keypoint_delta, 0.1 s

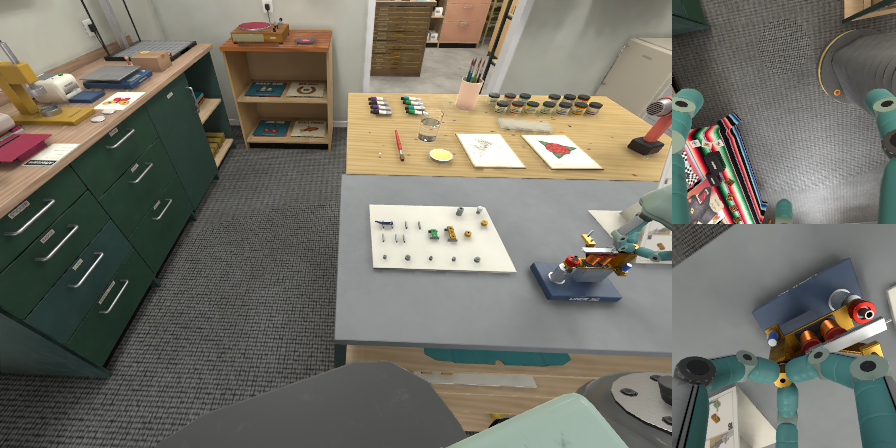R 586 438 365, 0 100 0, -49 0 87, 10, tips 0 -13 133, 12 4 132, -11 10 133. L -519 170 78, 0 100 0, 95 0 31, 142, tips 0 82 147, 71 -41 147, -71 -41 147. Base. Head -18 45. Camera 568, 0 71 70, 100 0 0

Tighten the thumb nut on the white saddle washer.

R500500500495500508505500490t500503498i495500497m503495497 L500500500500500500500500500 B500500500 E501500
